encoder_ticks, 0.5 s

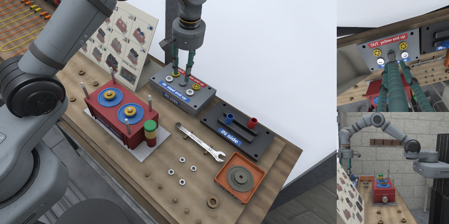R joints -18 28 47 76 -19 67 -56, 652 -32 990, 0 0 -100, 46 -89 0, 44. Torso joints 835. Base. Camera 155 -365 1560, 46 37 -81, 65 -76 2
1846,2364,2583,2911,1837,2809,1415,44,835,0,0,2048

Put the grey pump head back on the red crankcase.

1819,2399,2602,2905,1850,2789,1395,44,835,0,0,2048
